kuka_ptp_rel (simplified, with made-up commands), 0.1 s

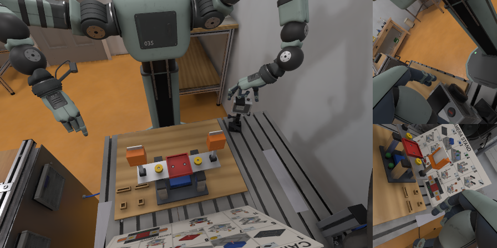R joints 154 71 33 127 49 -4 -66, 437 -269 221, 0 0 -100, 86 50 0, 29, tips 12 10 104, 13 68 105, 5 37 62, -8 34 55. L joints 149 29 -14 114 -14 -54 -127, 361 277 169, 0 1 -100, 38 93 1, 81, tips 12 10 103, 20 -87 105, 5 -90 105, -8 -34 55. Torso joints 745. Base. Camera 845 -40 635, -65 13 -75, 20 98 0

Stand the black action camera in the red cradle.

R: PTP_REL {A1 0.04, A2 0.05, A3 -0.01, A4 0.03, A5 0.03, A6 0.01, A7 -0.01}
L: PTP_REL {A1 -0.93, A2 0.04, A3 0.21, A4 -0.04, A5 -0.10, A6 0.75, A7 -0.24}
L: GRIP(77.7)
L: SET_thumb({thumb_x 0.0, thumb_y -4.0, thumb_z 1.0})
L: SET_index({index_x 0.0, index_y 3.0, index_z 0.0})
L: SET_middle({middle_x 0.0, middle_y 3.0, middle_z 0.0})
